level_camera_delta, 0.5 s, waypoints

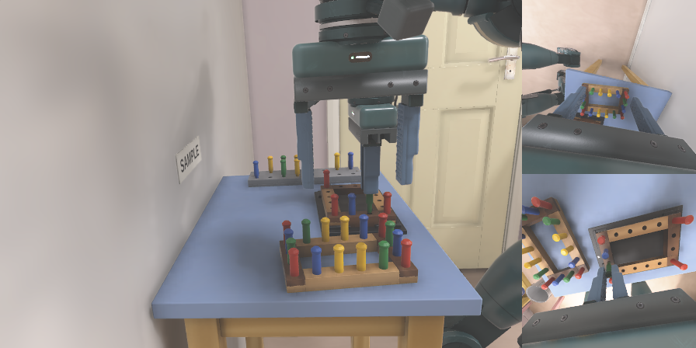R 151 189 541, 0 100 0, 7 0 100, 11. L 84 110 351, 0 100 -1, -100 0 7, 80. Base. Camera 1001, -2 29 96, 100 7 0

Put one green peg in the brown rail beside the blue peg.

R500522501500500500489 L500500500500500500500
